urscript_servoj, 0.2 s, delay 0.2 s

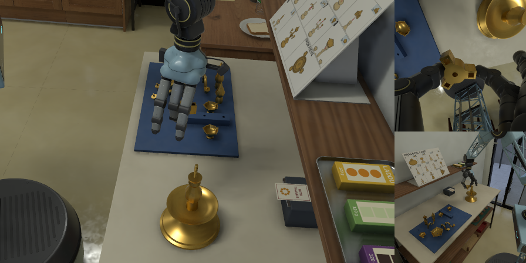R joints 11 33 -32 102 21 51 76, 596 -375 267, -1 0 -100, -63 -78 0, 44, tips 0 -34 175, 30 94 176, 0 33 178, -30 95 176. Torso joints 564. Camera 301 -1159 906, 31 70 -65, 94 -34 8
servoj([0.1924, 0.5757, -0.5560, 1.7849, 0.3739, 0.8957, 1.3307])
rq_move(181)
set_thumb([0.000, -0.034, 0.175])
set_index([0.030, 0.094, 0.176])
set_middle([0.000, 0.033, 0.178])
set_ring([-0.030, 0.095, 0.176])
set_torso([0.564])

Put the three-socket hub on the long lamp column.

servoj([0.3901, 0.6524, -0.5217, 1.6246, 0.3684, 0.9747, 1.0900])
rq_move(206)
set_thumb([0.000, -0.002, 0.163])
set_middle([0.000, -0.015, 0.156])
